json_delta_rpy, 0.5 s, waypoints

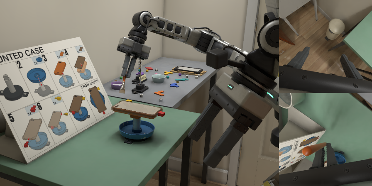R 500 -324 938, 29 36 -89, -91 -19 -37, 8. L 370 351 1000, 53 5 -85, 9 -100 0, 82. Base. Camera 504 858 1265, -4 -95 -32, -100 4 2

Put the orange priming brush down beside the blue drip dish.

{"right": {"position": {"x": 12.8, "y": 69.5, "z": -40.0}, "rotation": {"roll": 27.8, "pitch": 11.7, "yaw": -17.3}, "grip": 0.00}, "left": {"position": {"x": -0.3, "y": 0.0, "z": -0.5}, "rotation": {"roll": 0.3, "pitch": -0.1, "yaw": -0.4}, "grip": 0.74}, "base": {"forward": -0.5, "left": 0.0, "turn_left": 0.0}}
